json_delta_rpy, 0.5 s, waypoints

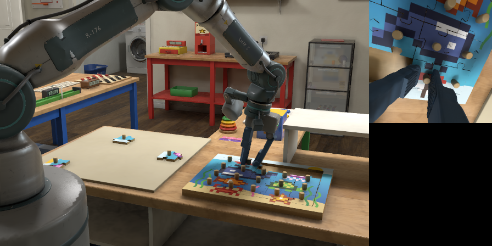R 639 -233 32, -2 18 -98, -11 98 18, 19. Base. Camera -434 -660 461, 83 49 -27, 50 -86 0

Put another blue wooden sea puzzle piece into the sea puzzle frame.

{"arm": {"position": {"x": 1.1, "y": 18.0, "z": 30.0}, "rotation": {"roll": 0.1, "pitch": 0.0, "yaw": 7.0}}, "base": {"forward": 0.2, "left": 0.2, "turn_left": 0.0}}
